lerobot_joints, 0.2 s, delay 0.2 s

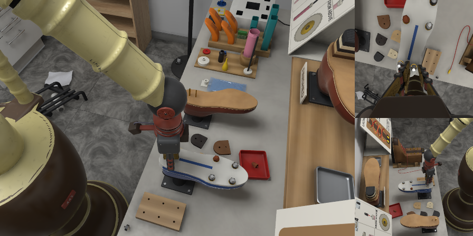R joints -22 5 36 101 0 37 -1, 485 186 189, 0 0 -100, 39 -92 0, 24. Torso joints 259. Camera 634 -109 854, -23 54 -81, 92 39 -1
{"j1.pos": -22.1, "j2.pos": 5.4, "j3.pos": 36.4, "j4.pos": 100.7, "j5.pos": 0.2, "j6.pos": 37.1, "j7.pos": -1.1, "grip.pos": 18, "t1.pos": 258.7}

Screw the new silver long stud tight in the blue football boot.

{"j1.pos": -22.2, "j2.pos": 5.6, "j3.pos": 36.3, "j4.pos": 100.6, "j5.pos": 0.1, "j6.pos": 37.3, "j7.pos": -53.9, "grip.pos": 18, "t1.pos": 258.7}
